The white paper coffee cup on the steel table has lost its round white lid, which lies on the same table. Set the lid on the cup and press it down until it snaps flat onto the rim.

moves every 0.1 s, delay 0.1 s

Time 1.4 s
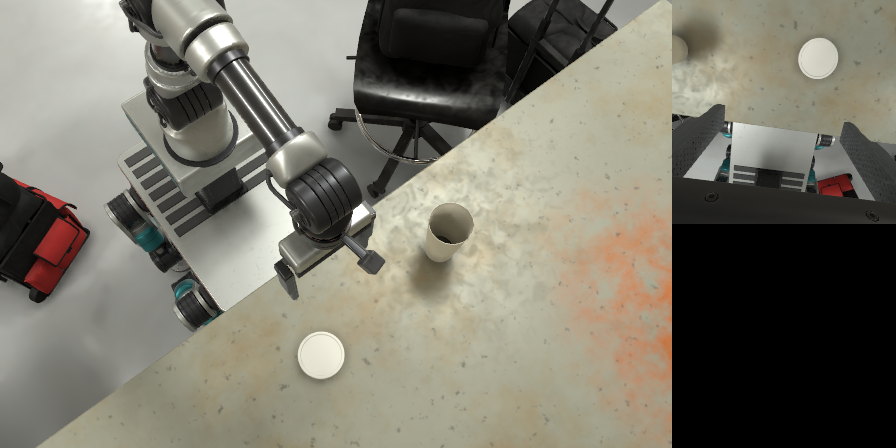C568 R493738326500600500421500439128e440656395

hold
R499506498499500499500
R498516494498500498500
R496530488495500496500
R495544483492499494500
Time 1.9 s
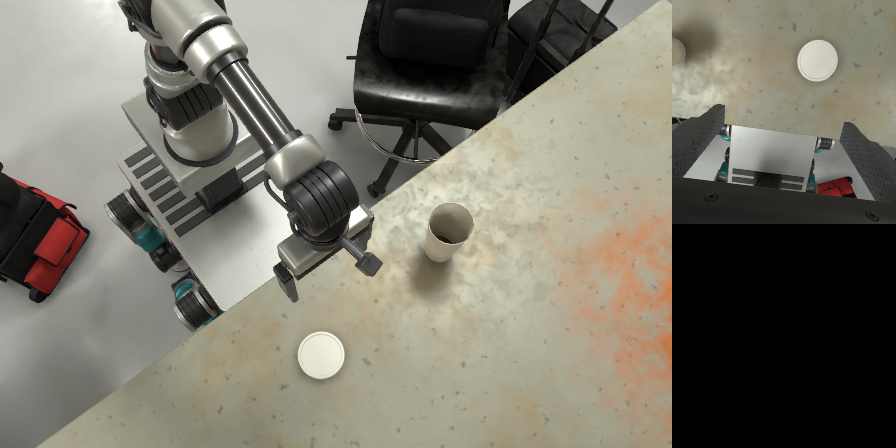C568 R493743324502600498421500439128e440656395

R493554479488499491500
R493560476485498488500
R493563474483498486500
R493564473483498486500
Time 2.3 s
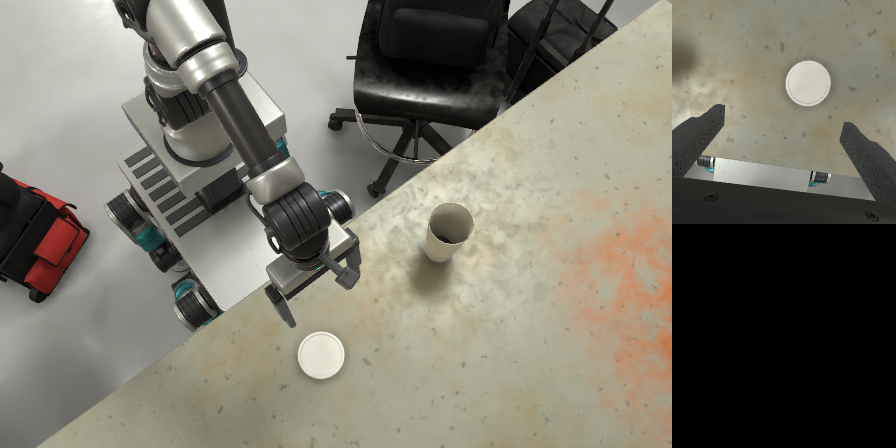C568 R491759317512598485422500438128e438656396

R493562474483498486500
R493559475485499488500
R492552478487500490500
R492544482490500493500
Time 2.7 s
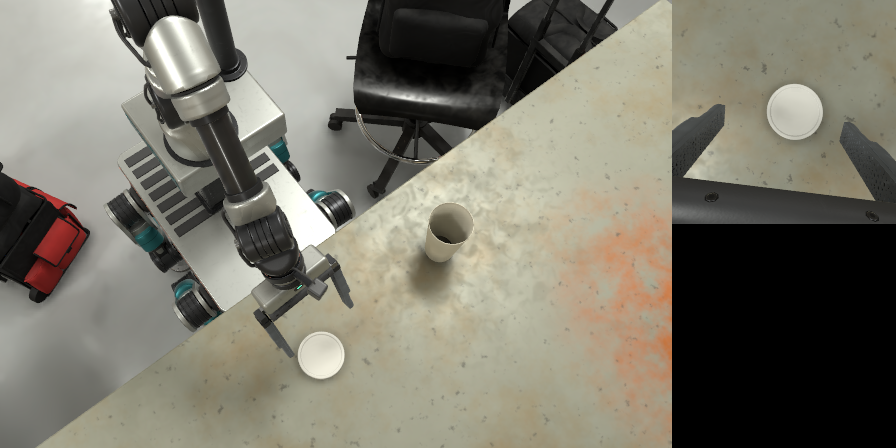C568 R489783308529590467423501436128e438658387

R493531488
R496516494497500498500
hold
R501501500
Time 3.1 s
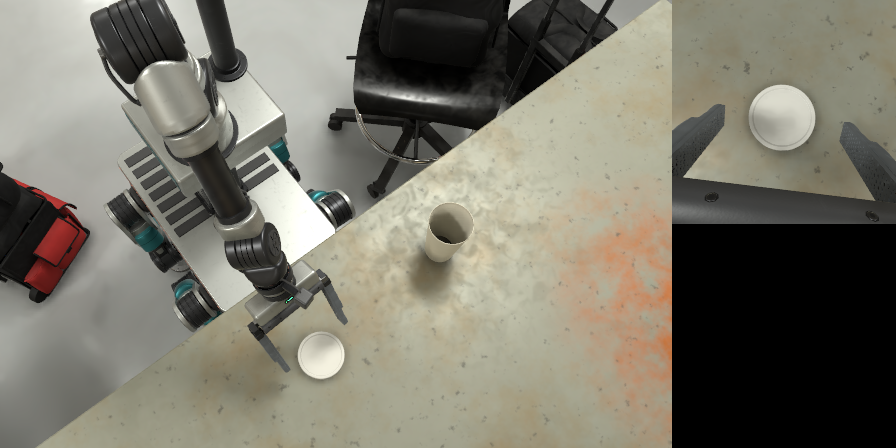C568 R487791305532587462423500436128e435660379

hold
hold
hold
R503508496500500500486
R506517493
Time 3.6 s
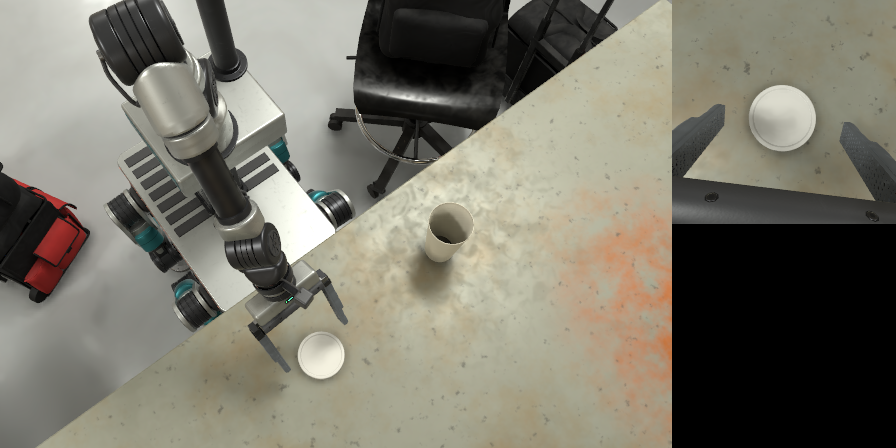C568 R487791305532587462423500436128e434661378

R509527489
R510530489
R508526490
R506520493
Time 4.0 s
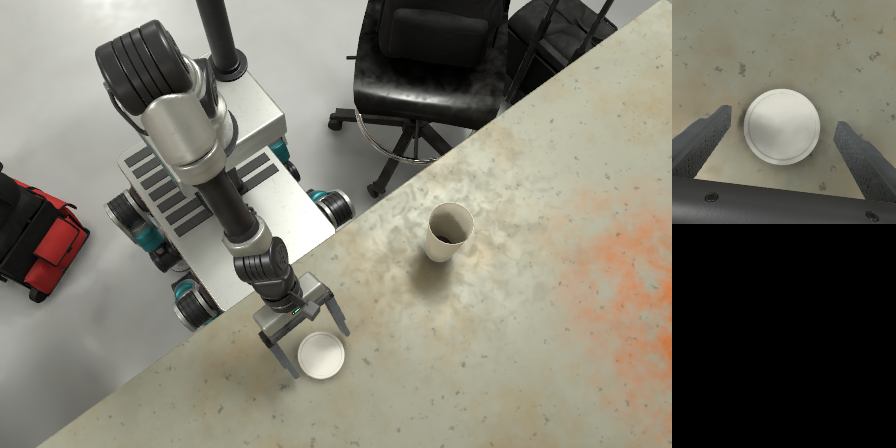C568 R490801301532587462423500436114e437666367

R503511496
hold
hold
hold
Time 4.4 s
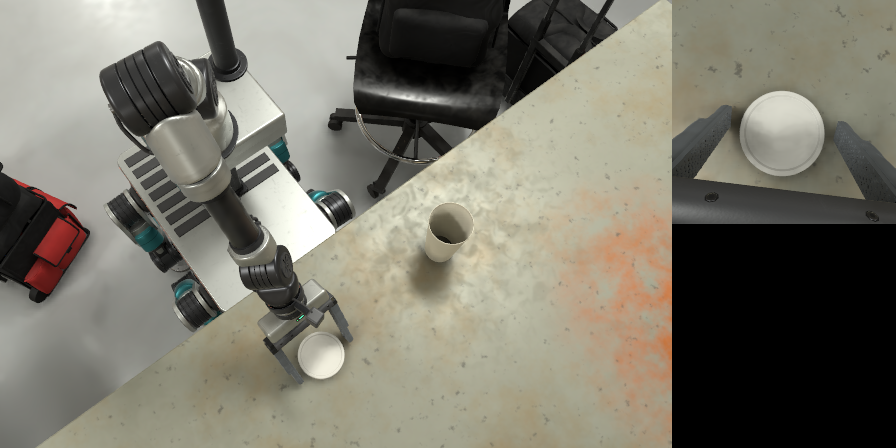C568 R491803300532587462423500436114e437668364

R500500500500500500476
hold
hold
hold
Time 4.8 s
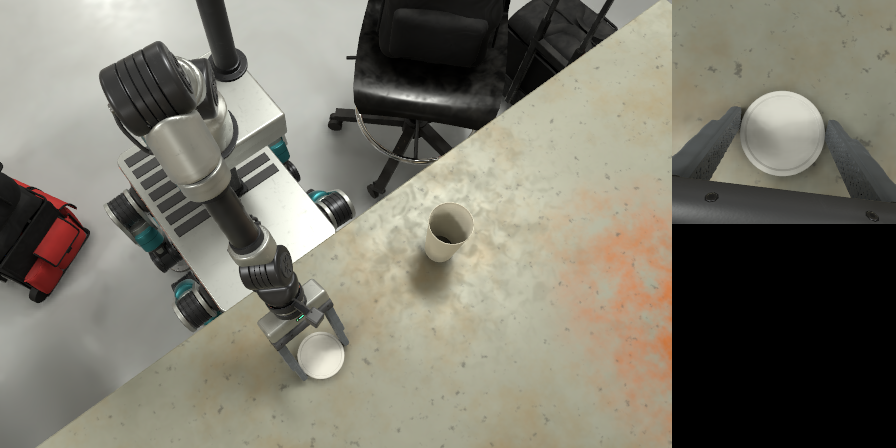C568 R491803300532587462423500436094e437668364

R500498500
R501490501
R503479502
R507465507500499500500
R514454513499498500500
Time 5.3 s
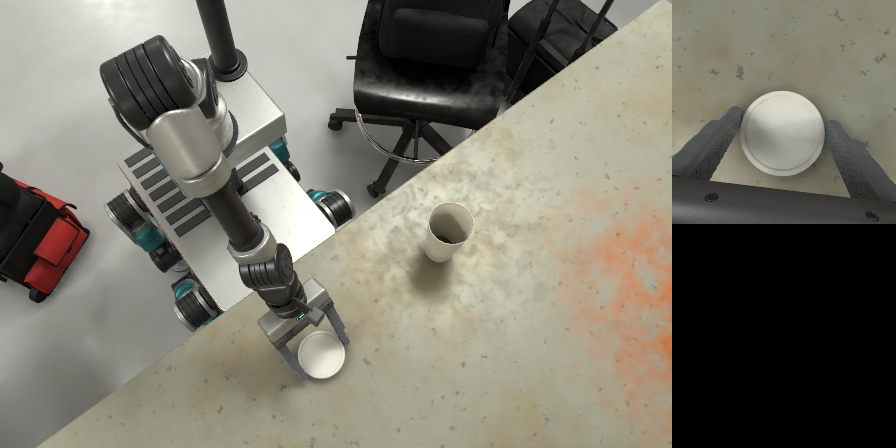C568 R492799300532587462423500436094e438665370

R522448521499496499500
R529448528499495499500
R534451533499494498500
R539455537499493498500
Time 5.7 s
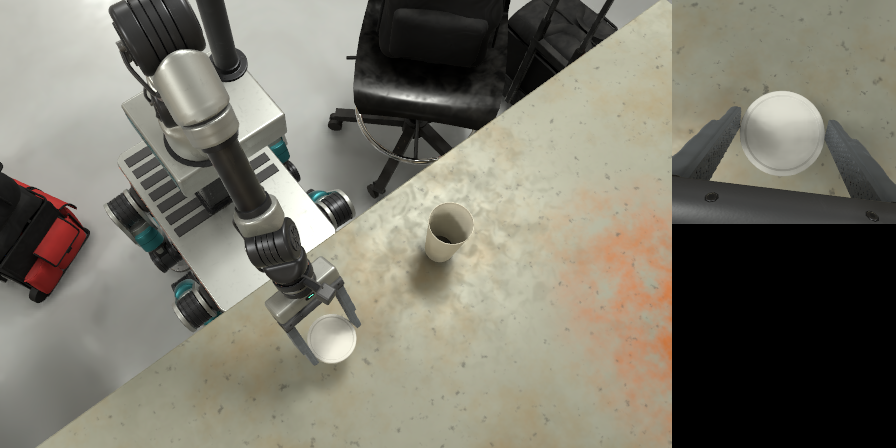C568 R499782308535586462426500433094e441658388

R541458539498492498500
R542460539498491498500
R543462540498491497500
R544465541498491497500
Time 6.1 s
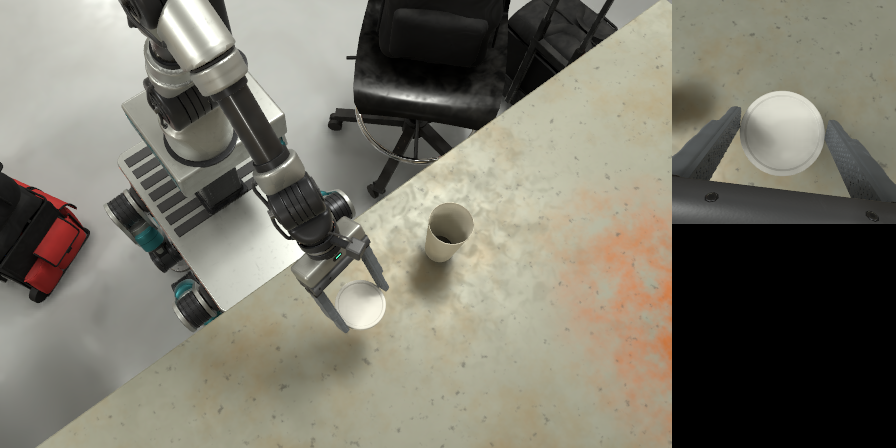C568 R512769319539584463432500427094e439655399

R545469543499491497500
R547473545498491498500
R549479547499492498500
R549485548498492498500
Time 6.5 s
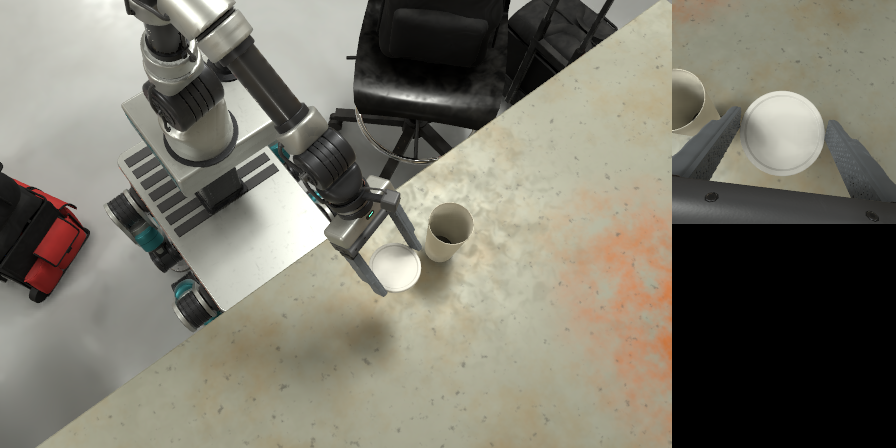C568 R527758333546582466440500420094e436654405

R549490547499493498500
R546495545499494498500
R540498538499495498500
R531499530
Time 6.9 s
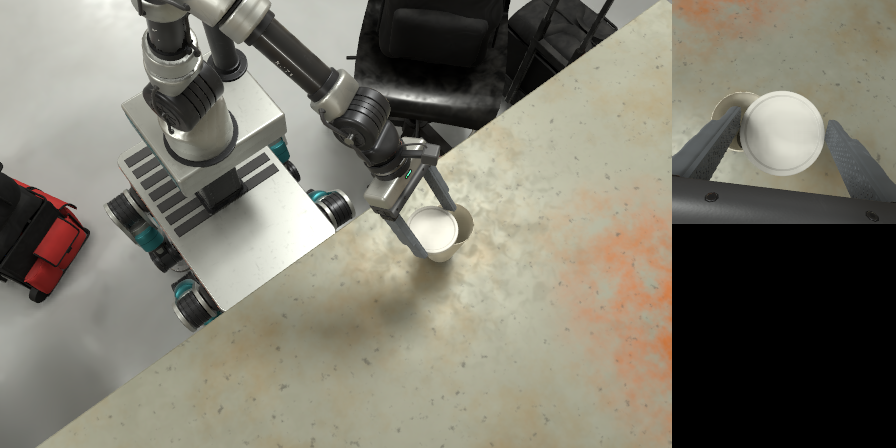C568 R544753349550581469447500415094e439654407

R519499518
hold
hold
hold
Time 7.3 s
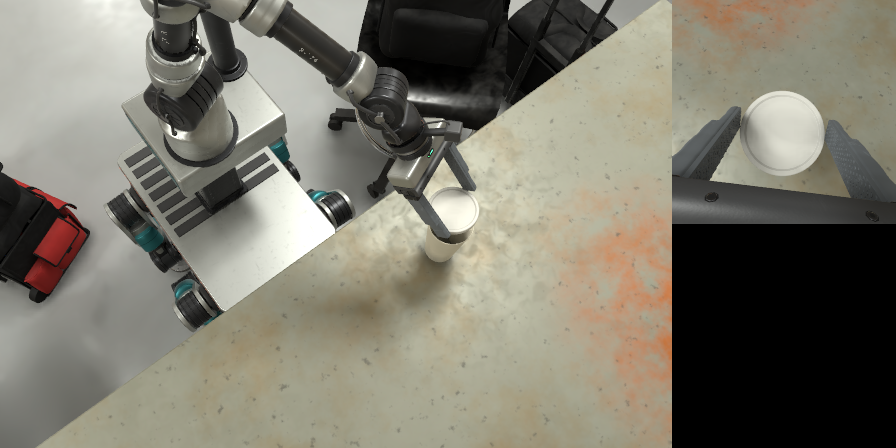C568 R552753357551580469449500414094e443655406

hold
R499510501
R499520501
R498530501
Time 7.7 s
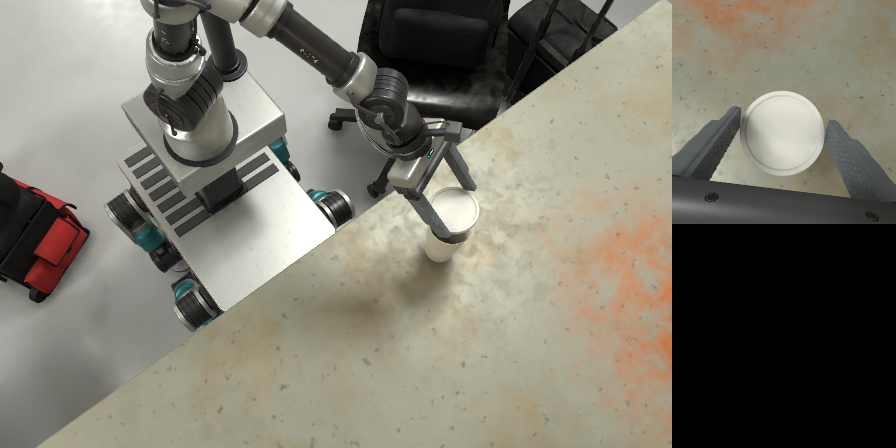C568 R552755357552580469449500414094e443655406

R499531501
R499525500
R500517500
R502508498
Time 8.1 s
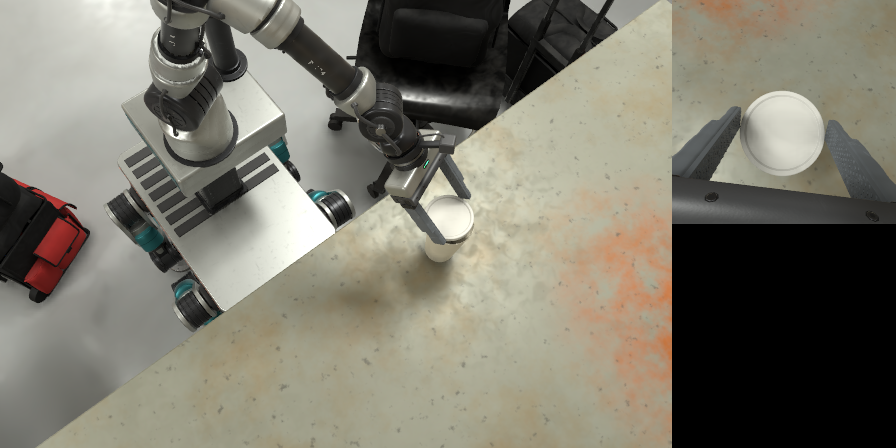C568 R551764357552580469449500414094e448656405

R503504498
R505502497501499501500
R505501497
R505500498501500501500
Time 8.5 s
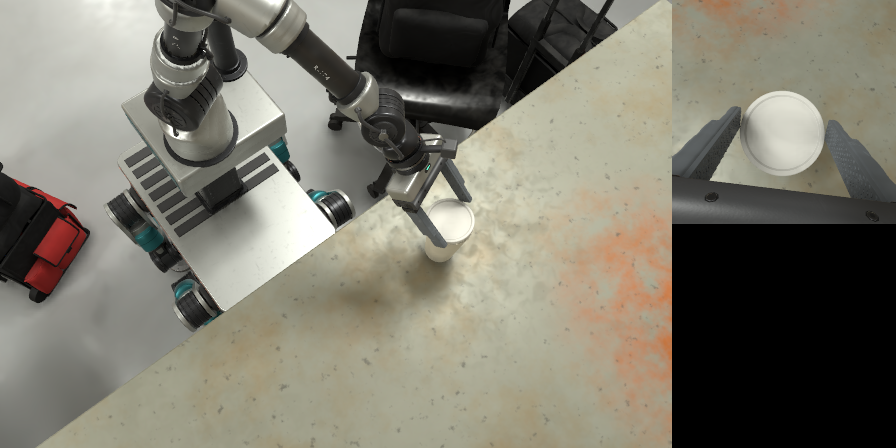C568 R553766357551580470450500414094e450657404

R504501498501500502500
R502502499502500504500
R501503498503500505500
R501503499503500505500
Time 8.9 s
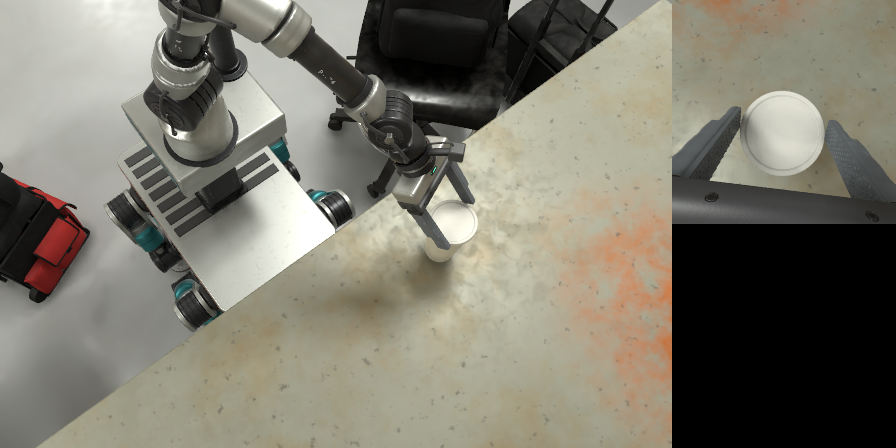C568 R554767356548583472450500414094e452658401

R501503500503500505500
R500503501503500504500
R499503500502500503500
R499502500501500502500
